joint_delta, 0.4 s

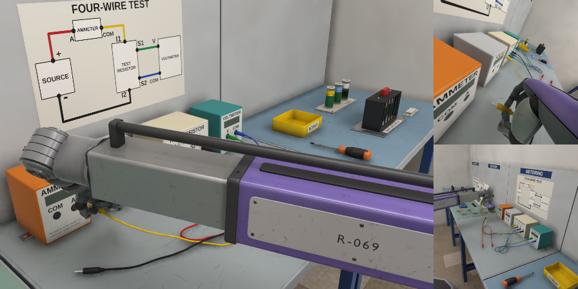R joints 4 92 191 -39 -93 113, 734 -166 80, 22 -9 -97, -40 -92 -1, 0, tips 16 37 105, 19 56 103, 7 33 78, -8 30 70, -17 31 62. Torso joints 628. Base. Camera 304 426 532, 26 -88 -40, -96 -28 0

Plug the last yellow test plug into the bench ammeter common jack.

R467476524501507529500t502511493i502491494m500500501r500500499l501500501 B500500500
